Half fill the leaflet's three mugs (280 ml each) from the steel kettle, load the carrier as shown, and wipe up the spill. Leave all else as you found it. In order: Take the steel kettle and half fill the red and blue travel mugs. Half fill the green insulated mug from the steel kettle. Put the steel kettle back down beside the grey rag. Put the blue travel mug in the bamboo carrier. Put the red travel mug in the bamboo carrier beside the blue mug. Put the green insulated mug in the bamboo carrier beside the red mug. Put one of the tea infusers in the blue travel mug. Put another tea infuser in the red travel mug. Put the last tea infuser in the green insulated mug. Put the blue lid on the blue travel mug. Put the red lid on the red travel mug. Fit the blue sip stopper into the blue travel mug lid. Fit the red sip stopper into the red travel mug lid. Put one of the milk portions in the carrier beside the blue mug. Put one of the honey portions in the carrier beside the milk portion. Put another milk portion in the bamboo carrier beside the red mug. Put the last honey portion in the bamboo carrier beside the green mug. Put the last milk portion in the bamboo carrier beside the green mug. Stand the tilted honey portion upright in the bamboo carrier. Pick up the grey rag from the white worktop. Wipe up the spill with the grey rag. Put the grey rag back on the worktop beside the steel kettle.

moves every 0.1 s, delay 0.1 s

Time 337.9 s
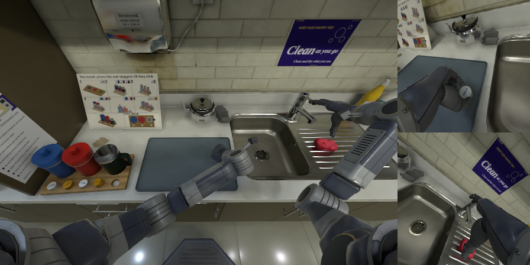C549 R619606357500598521499479598096t488489617i526638602m504640613r484634608l464621588e584614281 L529654347526594522565500424016t515476624i515434625m506456568r490460561l479460555e466622277 E500549

L496490498t501485497m500500497r500499497l500499498
L492483497500498500500e497499504
L477482493500496500500m500500497l500499498e489504499
L462485489500493500500r499499498
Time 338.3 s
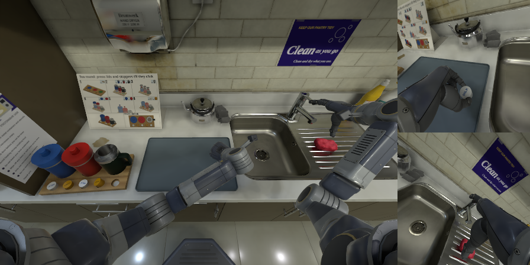C549 R619606357500598521499479598096t488489617i526638602m504640613r484634608l464621588e584614281 L524649346525594523567500426016t515476624i515434625m506456565r490459558l479459552e464623277 E500549

L452491487500491500500
L447496486500491500500m500499499l500499499
L446499485500491500500m500499499r500498499
L447500485500490500500
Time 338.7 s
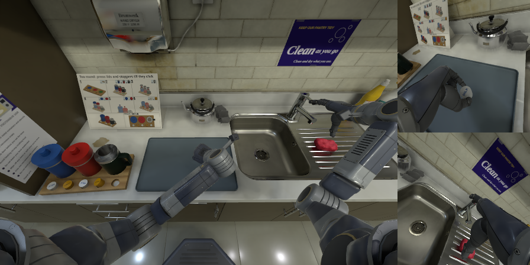C549 R619606357500598521499479598096t488489617i526638602m504640613r484634608l464621588e584614281 L503646341523594526576499435016t515476624i515434625m506455563r490458556l478458551e454629267 E500549

L447500485500490501500
L447499485500490501500
L446499486500490500500
L446499486500490500500
